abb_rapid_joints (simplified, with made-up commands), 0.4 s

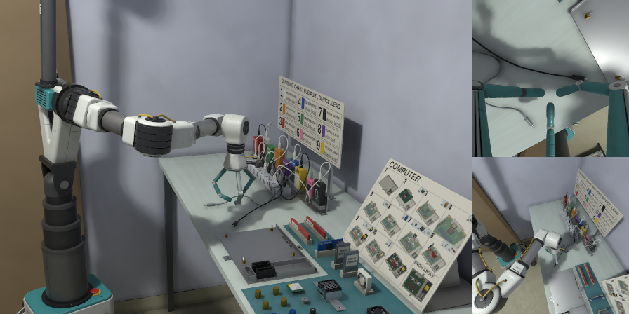R joints 74 89 -77 118 86 -83 -156, 442 -502 36, 0 1 -100, -100 -10 0, 24, tips 0 -18 168, 16 9 168, -16 9 168. Torso joints 293. Base. Camera -624 -1906 796, 58 76 -31, 80 -60 1
MoveAbsJ [73.8,88.7,-76.8,118.0,85.9,-83.3,-156.0], v10, fine, tool0;
g_MoveTo 24.3;
Set_thumb [0.0,-18.2,167.8];
Set_index [16.2,9.4,167.8];
Set_middle [-16.1,9.4,168.1];
Set_torso [293.4];
Set_base [0.0,0.0,0.0];

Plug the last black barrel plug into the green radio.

MoveAbsJ [72.7,89.7,-77.5,117.8,85.2,-81.6,-157.0], v40, fine, tool0;
g_MoveTo 24.1;
Set_thumb [0.0,-18.1,167.8];
Set_index [16.0,9.3,167.7];
Set_middle [-16.3,9.8,168.2];
Set_base [-0.2,0.0,0.0];
